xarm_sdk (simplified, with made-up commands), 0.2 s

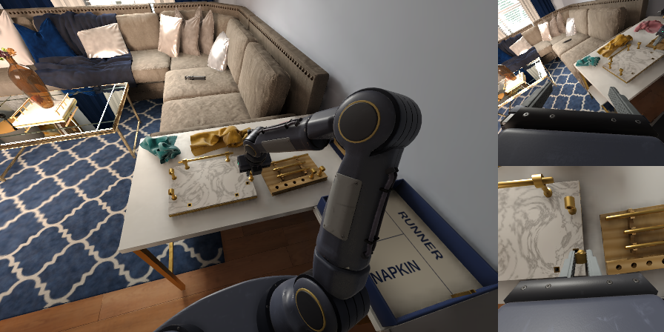R 514 -199 88, 31 -3 -95, -7 -100 0, 20. L 377 443 370, 81 -40 -42, -56 -73 -38, 110. Base. Head -19 47. Camera 47 -25 669, 64 -22 -74, -33 -94 0
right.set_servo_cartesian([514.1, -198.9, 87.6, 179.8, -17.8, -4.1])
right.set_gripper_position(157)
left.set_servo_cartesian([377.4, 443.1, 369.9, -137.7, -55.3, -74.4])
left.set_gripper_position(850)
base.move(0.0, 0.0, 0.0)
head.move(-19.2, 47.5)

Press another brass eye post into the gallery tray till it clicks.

right.set_servo_cartesian([517.6, -184.6, 82.0, 180.2, -18.0, -4.3])
right.set_gripper_position(3)
left.set_servo_cartesian([377.1, 442.8, 370.1, -137.5, -55.4, -74.6])
base.move(0.1, 0.1, 0.0)
